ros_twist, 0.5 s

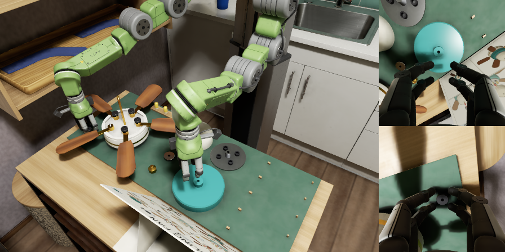R 687 -131 25, 0 0 -100, 5 -100 0, 24, tips 18 -19 147, 18 20 146, -18 20 146, -18 -20 147. L 533 349 139, 0 0 -100, 40 92 0, 31, tips 19 23 146, 18 -23 147, -18 -24 147, -18 23 146. Base. Camera 812 760 786, -41 -59 -69, -81 59 -3

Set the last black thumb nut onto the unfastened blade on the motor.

right_twist: {linear: {x: 0.000, y: 0.000, z: 0.000}, angular: {x: 0.00, y: 0.00, z: 0.00}}
right_gripper: {position: 0.006}
right_thumb: {thumb_x: 0.000, thumb_y: 0.017, thumb_z: 0.000}
right_index: {index_x: 0.000, index_y: -0.017, index_z: -0.001}
right_middle: {middle_x: 0.000, middle_y: -0.018, middle_z: -0.001}
right_ring: {ring_x: 0.000, ring_y: 0.019, ring_z: 0.000}
left_twist: {linear: {x: 0.000, y: 0.000, z: 0.000}, angular: {x: 0.00, y: 0.00, z: 0.00}}
left_gripper: {position: 0.031}
left_thumb: {thumb_x: 0.000, thumb_y: 0.000, thumb_z: 0.000}
left_index: {index_x: 0.000, index_y: 0.000, index_z: 0.000}
left_middle: {middle_x: 0.000, middle_y: 0.000, middle_z: 0.000}
left_ring: {ring_x: 0.000, ring_y: 0.000, ring_z: 0.000}
cmd_vel: {linear: {x: 0.000, y: 0.000}, angular: {z: 0.000}}
